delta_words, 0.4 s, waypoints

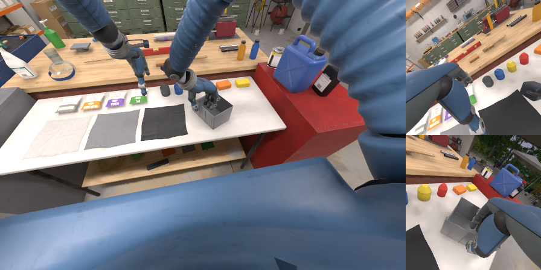R -6 549 609, 0 100 0, 81 0 59, 45, tips 26 39 198, 37 110 199, 7 110 199, -22 111 194. L -319 431 672, 0 100 0, 19 0 -98, 154, tips 26 17 196, 37 -167 198, 7 -168 200, -22 -169 194. Camera 1472, 0 81 58, 100 0 0

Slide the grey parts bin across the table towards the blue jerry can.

R down 12 tipaway 0 close 1t500500500i500500500m500500500 L right 0
